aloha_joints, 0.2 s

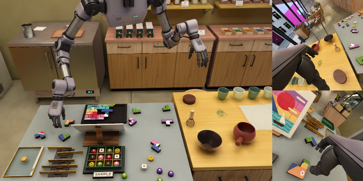R joints -22 38 88 10 -37 47, 346 -553 51, 0 1 -100, 86 -50 -1, 55, tips 15 12 124, 24 82 125, 5 82 125, -11 40 66, -27 37 60. L joints -1 22 137 17 -97 16, 419 321 311, 0 0 -100, -100 0 0, 96, tips 15 12 123, 26 -105 124, 5 -106 125, -16 -106 122, -40 -102 103. Torso joints 607. Base. Camera 1419 -512 953, -76 32 -57, 40 92 -1
[-0.014, 0.377, 2.389, 0.292, -1.692, 0.275, 1.00, 0.015, 0.012, 0.123, 0.026, -0.105, 0.124, 0.005, -0.106, 0.125, -0.016, -0.106, 0.122, -0.040, -0.102, 0.103, -0.383, 0.657, 1.531, 0.171, -0.638, 0.828, 0.58, 0.015, 0.012, 0.124, 0.024, 0.082, 0.125, 0.005, 0.082, 0.125, -0.011, 0.040, 0.066, -0.027, 0.037, 0.060, 0.607, 0.000, 0.000, 0.000]

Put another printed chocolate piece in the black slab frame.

[-0.013, 0.376, 2.388, 0.291, -1.693, 0.273, 1.00, 0.015, 0.012, 0.123, 0.026, -0.105, 0.124, 0.005, -0.106, 0.125, -0.016, -0.106, 0.122, -0.040, -0.102, 0.103, -0.280, 0.658, 1.392, 0.068, -0.748, 1.104, 0.58, 0.015, 0.011, 0.124, 0.024, 0.082, 0.125, 0.005, 0.082, 0.125, -0.011, 0.040, 0.067, -0.027, 0.037, 0.059, 0.607, 0.000, 0.000, 0.000]
